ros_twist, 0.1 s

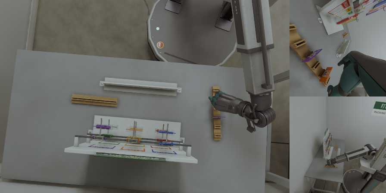R 490 180 818, -46 -18 -87, 34 -94 1, 41, tips 15 6 122, 15 88 122, 6 36 87, -8 32 78, -18 32 70. Base. Camera 714 -91 2066, -9 -3 -99, -34 94 0

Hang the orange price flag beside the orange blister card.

twist: {linear: {x: 0.004, y: -0.004, z: -0.068}, angular: {x: 0.03, y: 0.01, z: 0.04}}
gripper: {position: 0.041}
thumb: {thumb_x: 0.000, thumb_y: 0.000, thumb_z: 0.000}
index: {index_x: 0.000, index_y: 0.000, index_z: 0.000}
middle: {middle_x: 0.000, middle_y: 0.000, middle_z: 0.000}
ring: {ring_x: 0.000, ring_y: 0.000, ring_z: 0.000}
little: {little_x: 0.000, little_y: 0.000, little_z: 0.000}
cmd_vel: {linear: {x: 0.000, y: 0.000}, angular: {z: 0.00}}
